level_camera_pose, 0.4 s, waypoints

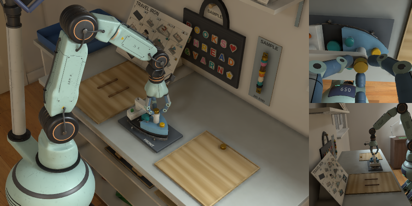R 12 1122 1373, 0 100 0, 25 0 -97, 29, tips 0 -23 147, 19 11 147, -19 11 146. Base. Camera 1261, 0 62 78, 100 0 0
R503781593500600500525500403029t500500500i500500500m500500500 B500500500

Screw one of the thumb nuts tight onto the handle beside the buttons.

R503781593500600500591500458030t500501500m499501500 B499500500
